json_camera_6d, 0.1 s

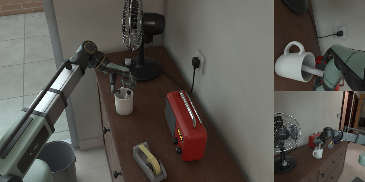R -45 5 1337, 31 95 0, 90 -29 34, 26, tips 16 18 107, 17 74 108, 6 44 72, -10 41 64. Camera 977, -1 -77 -64
{"arm": {"position": [-0.045, 0.005, 1.337], "rotation": [-0.319, 0.107, 0.942, 0.897, -0.288, 0.337], "gripper": 0.026, "thumb": [0.016, 0.018, 0.107], "index": [0.017, 0.074, 0.108], "middle": [0.006, 0.044, 0.072], "ring": [-0.010, 0.041, 0.064]}}

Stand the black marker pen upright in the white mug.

{"arm": {"position": [-0.045, 0.004, 1.336], "rotation": [-0.319, 0.107, 0.942, 0.897, -0.288, 0.337], "gripper": 0.026, "thumb": [0.016, 0.018, 0.107], "index": [0.016, 0.075, 0.108], "middle": [0.006, 0.043, 0.073], "ring": [-0.010, 0.040, 0.066]}}
